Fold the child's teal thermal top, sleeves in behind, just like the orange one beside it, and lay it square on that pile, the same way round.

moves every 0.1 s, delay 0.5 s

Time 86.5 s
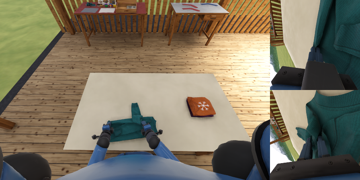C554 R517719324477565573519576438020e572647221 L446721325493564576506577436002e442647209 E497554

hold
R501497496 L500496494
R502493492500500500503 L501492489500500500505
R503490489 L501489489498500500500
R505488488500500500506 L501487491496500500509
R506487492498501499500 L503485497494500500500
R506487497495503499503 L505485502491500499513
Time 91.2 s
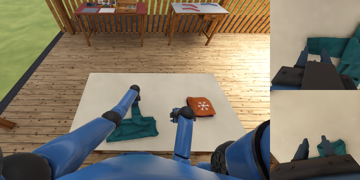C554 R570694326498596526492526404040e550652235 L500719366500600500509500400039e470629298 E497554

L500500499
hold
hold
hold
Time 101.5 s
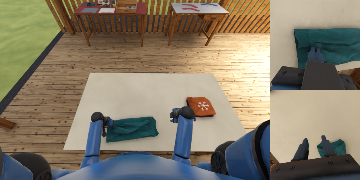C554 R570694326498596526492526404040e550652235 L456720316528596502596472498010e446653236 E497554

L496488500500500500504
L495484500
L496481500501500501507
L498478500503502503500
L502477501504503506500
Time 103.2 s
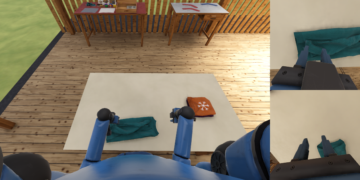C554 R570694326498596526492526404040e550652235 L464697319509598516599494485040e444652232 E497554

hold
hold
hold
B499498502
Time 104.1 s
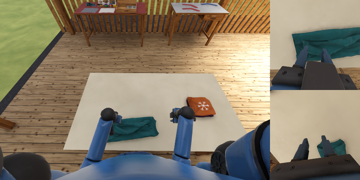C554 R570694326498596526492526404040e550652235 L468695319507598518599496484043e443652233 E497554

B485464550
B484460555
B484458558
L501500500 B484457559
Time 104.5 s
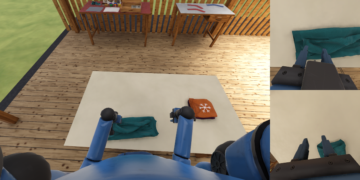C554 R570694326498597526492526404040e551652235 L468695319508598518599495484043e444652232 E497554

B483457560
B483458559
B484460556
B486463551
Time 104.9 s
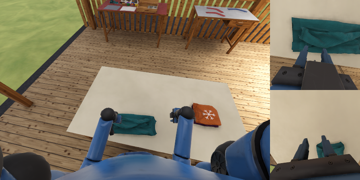C554 R570694326498596526492526404040e550652235 L468695319507598518599496484043e443652233 E497554

B487468545
B489473538
B491479530
B494486521
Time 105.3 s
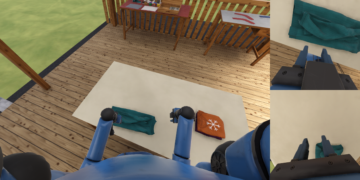C554 R570694326498596526492526404040e550652235 L468695319507598518599496484043e443652233 E497554

B496493511
hold
hold
hold
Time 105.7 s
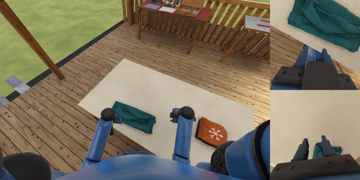C554 R570694326497596526492526404040e549652236 L467695319507598518599496484043e442652233 E497554

hold
hold
hold
R498500501499498500500 L505500499500501500500
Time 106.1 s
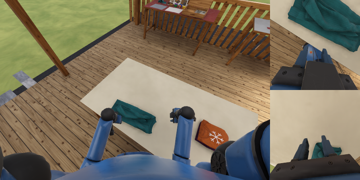C554 R570694326497596526492526404040e549652236 L467695319507598518599496484043e443652233 E497554

R495501504498495499500 L509500500500502500500
R493502507497493498500 L514500500501502500500
R492502508496491498500 L519501500501503500500
R491503508495489498500 L522501500501504500500
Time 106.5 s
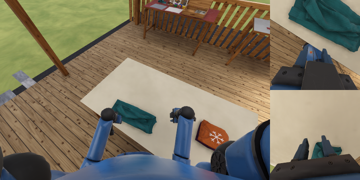C554 R570694326498596526492526404040e550652235 L468695319507598518599496484043e443652232 E497554

R490504508494488498500 L525501499501505500500
R489505507494487498500 L525502498501505500500
R488505508494487498500 L524503498501504500500
R488505508494487498500 L523504498501504500500
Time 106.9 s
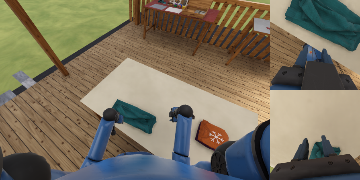C554 R568694328497597523499523403040e551652238 L472695319507598518598496482043e443653234 E497554

R488505506494487498500 L523504498501505499500
R488506506494488498500 L523504497501505499500
R489506506495488499500 L523504496501505500500
R489506505496487499500 L523504495501505500500
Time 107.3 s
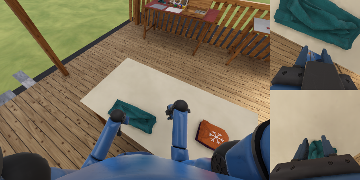C554 R563696331497599514517514403040e553653245 L482696319508598519597497475043e443653236 E497554

R488506505497486500500 L522505495501504500500
R487507505498486501500 L521505495501504500500
R486508505498487501500 L521506494501504500500
R487508504498487501500 L521507494
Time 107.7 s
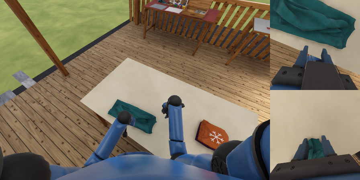C554 R558699334499600504536504407040e554653253 L493698317510597520595497468043e444653239 E497554

R487508504499486502500 L520509494500502500500
R486510503499486502500 L519511494500503500500
R486510503499486502500 L519511494500503500500
R486510502499486502500 L519512493500502500500
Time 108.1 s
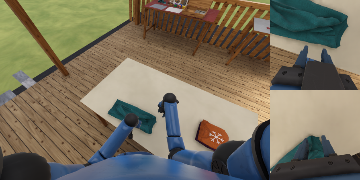C554 R553702337499600499555500417040e553652258 L502700315510597521592499462043e445653242 E497554

R487510502499487501500 L519513493500502500500
R488509501499488501500 L516512494500502501500
R490508501499490501500 L513510495500502500500
R493506500499493501500 L509508495
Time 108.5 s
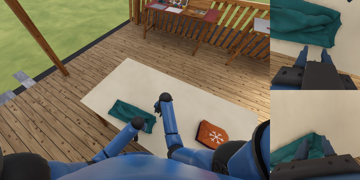C554 R547706338497600496572499430040e553652261 L512705313511597522591499458043e448653244 E497554

R495504500500495501500 L506505497500501500500
R497502500 L503502498
L501501499
hold
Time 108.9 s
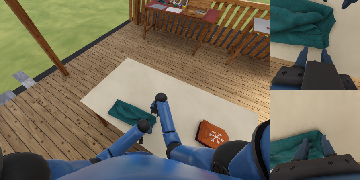C554 R541711339496600493584499446040e552652264 L520710310511597521589500455043e451653247 E497554

hold
L500499500
hold
hold
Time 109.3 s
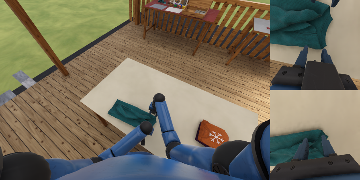C554 R538713340496600493589500454040e551651265 L523713309511597521589500454043e453653248 E497554

R499499501 L499499500
hold
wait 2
R500504499 L500503501
R500507499 L501507501
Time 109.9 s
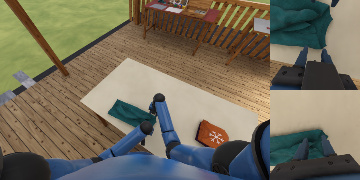C554 R538713339496600493588500453040e551651265 L523713309511597521589500453043e453653248 E497554

R499511499 L501510502
R499514499 L501513503
R499516498 L501516503
R499517498 L502517503501500500500
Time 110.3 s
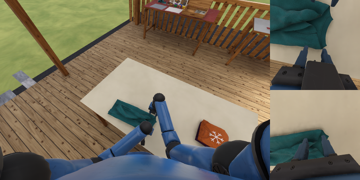C554 R538713340496600493588500453040e551651265 L523713309511597521589500453043e453653248 E497554

R499516498 L501515503
R499513498 L501512502
R499509499 L501509501
R500506499 L501506501500500500497
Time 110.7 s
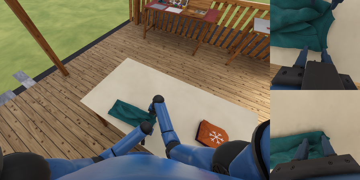C554 R538718339496600493588500453040e551651265 L523718310511597521589500453043e454652248 E497554

L500504501
R500503499499500500500 L499503500
L499503500500500500509
hold
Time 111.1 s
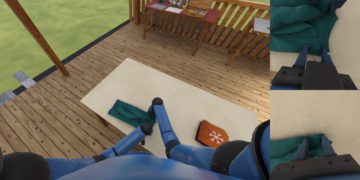C554 R537725338496600492588500453040e551651265 L524724311511597522589501454043e455652250 E497554

hold
hold
hold
L500503500499500500500
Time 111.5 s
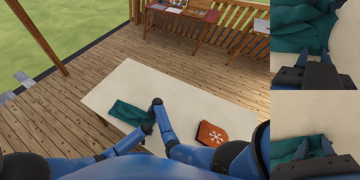C554 R538726339496600493588500453040e551651266 L524725312511597522589501454040e456652251 E497554

hold
L499503500
hold
R500503499499500500497 L499503501500500500495
R499503500 L498503501
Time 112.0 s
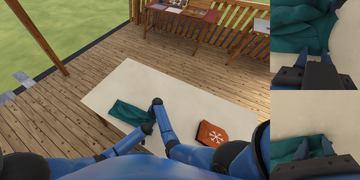C554 R538726339496600493588500453040e551651266 L524725312511597522589501454042e456652251 E497554

R497503501500500500490 L496503501500500500490
R497503501 L496503502
R498503501499499500496 L496503502499500500490
R497503501 L496503502
R497503501499500500494 L496503502500500500492
R497503501 L496503501
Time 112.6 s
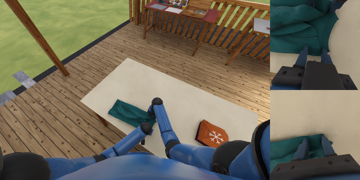C554 R537726339496600492588500453034e551651266 L524725312511597522589500454042e456652251 E497554

R498503501500500500495 L496503501500500500495
R497503501 L496503501
R497503501499500500494 L496503501499500501494
R497503501 L496503502
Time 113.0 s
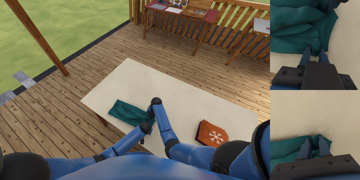C554 R536726340496600492589500454021e551651267 L522725313511597522589500454022e455652250 E497554

R498503501500500500496 L496503502500500500496
R498503501 L496502502
R498503501
L498503500
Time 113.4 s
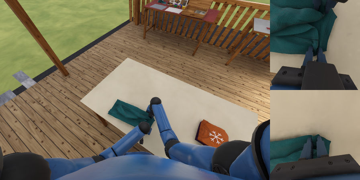C554 R535725340496600493589500454011e550651268 L521725313512597522589500453012e454652250 E497554

L498503500
hold
hold
hold
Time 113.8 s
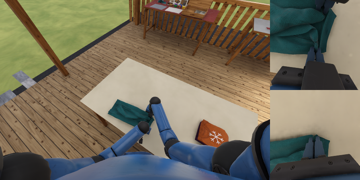C554 R534725341496600493589500454007e550651268 L520725314512597522588500453008e454652250 E497554

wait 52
R499499500 L498499500
R498494501 L497494500
R497489502500500501500 L496489501500500501500
R497485502 L495485502500500502495
R496482502500500501500 L495481502
R494480503501500501500 L494480503501500501500
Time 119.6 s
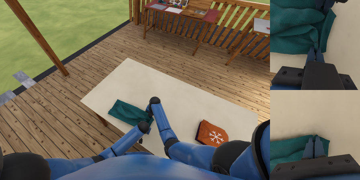C554 R533725341496600492589500454007e550651269 L520725314512597522588500453008e454652250 E497554

R492480504501500501500 L493481503
R492481504500500501500 L492481504500500501500
R492481505500500502500 L492481505500500502500
R491482505501500502500 L491482505501500502500
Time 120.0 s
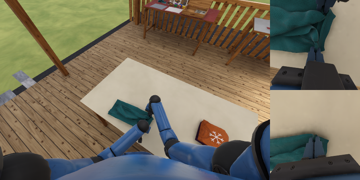C554 R532720341495600492589501454006e550651267 L518719314510597522588501453006e453653248 E497554

R489483505 L490483505
R488483506501500501500 L488483505501500502500
R487483507502500502500 L486483506502500502500
R485484507 L486484507
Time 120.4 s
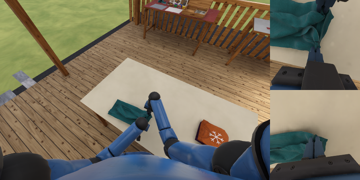C554 R529711343493600493589503454006e549651268 L515710316509597523588503453004e451653248 E497554

R485486507501500501500 L485487507501499502500
R485488508501500501500 L485488508501499502500
R484490508501500502500 L484490508502500502500
R484491508502500502500 L484491508
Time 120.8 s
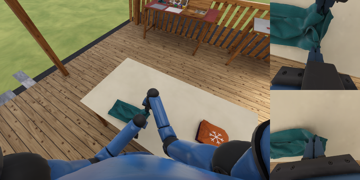C554 R524703345491599495588506454006e548650271 L510703318507597525588506453004e450653247 E497554

R483492509 L483492509502500502500
R482493509502500501500 L482493509
R481494509502500502500 L481494509501500501500
R481495509 L480495509502500502500
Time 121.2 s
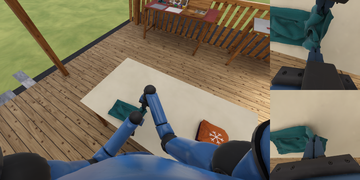C554 R518698348490599497588508454006e546649274 L504697321505596526588508454004e449653246 E497554

R481496510502500501500 L481497509
R482498509502500502500 L482498509502500501500
R482500509502500502500 L482500509502500502500
R481502509 L481502509502500502500
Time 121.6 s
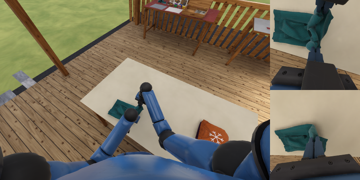C554 R509694353487599500588511454006e543647278 L496693326503596529588511454004e448653245 E497554

R481504509502500501500 L481504509
R481505510502501502500 L481505509502500501500
R482506509502501502500 L481506508502500502500
R482507509502500501500 L482507508502500502500
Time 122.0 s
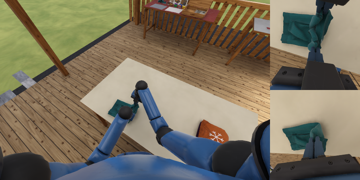C554 R501693357485599502588514454006e540645282 L487692330501595531588514454004e447653244 E497554

R484508508502500501500 L483508508502500502500
R484508508502500501500 L484508508
R485510507502500502500 L485509508502500502500
R486511507502500502500 L486511507
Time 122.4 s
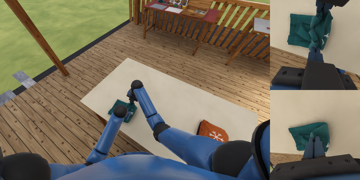C554 R492695361483598504587517454006e536643286 L479694334499594534587517455004e446653243 E497554

R487513507 L487514506501500502500
R487514507502500501500 L487514506502500502500
R487515506502500502500 L487515506
R488515506502500502500 L488516506501500501500
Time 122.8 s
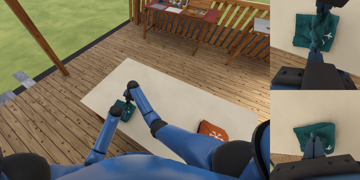C554 R485699365482598507587519455006e532640289 L471698337498593536587520455004e446653242 E497554

R490515505 L489516506502500501500
R490516505501501501500 L490515505502501502500
R492515504501501501500 L492514503
R493512503502500501500 L493512503
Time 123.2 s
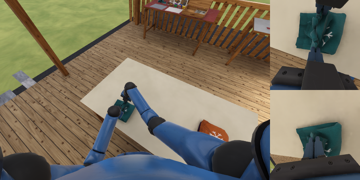C554 R479705368480598509587522455006e529638293 L465704340495592538586523455004e446653241 E497554

R495509502 L495510502
R497506501 L497507501501500501500
R499503500
hold
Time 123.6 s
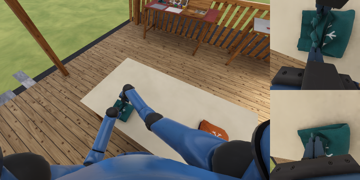C554 R474712370478597510586524455006e526634297 L460711343494592540586525455004e446653242 E497554

hold
hold
hold
hold
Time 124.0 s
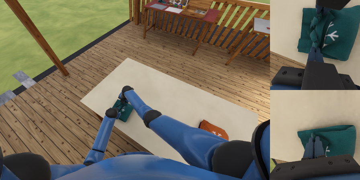C554 R472716371477597512586526455006e523631299 L459716344494591541585526455004e446653242 E497554

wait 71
R500500500500500500524 L500500500500500500526
hold
hold
hold
hold
R500500500
hold
hold
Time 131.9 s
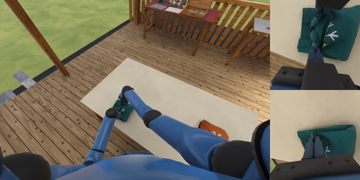C554 R472716371477597512586526455006e523631300 L459715344494591541585526455004e446653242 E497554

hold
hold
hold
hold
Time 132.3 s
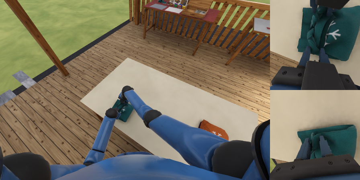C554 R472716371477597512586526455030e523631300 L459715344493591541585526455030e446653242 E497554

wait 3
R500497500 L499498498
R500494500500500500503 L499495497500500500503
R501492499 L499492496
R502489499500500500505 L500489495500500500506
R504488498 L501488494
R505487497500500500505 L503488494500500500504
R506486496500500502500 L506487496501500502500
R508485496501500504505 L509486498502500503505
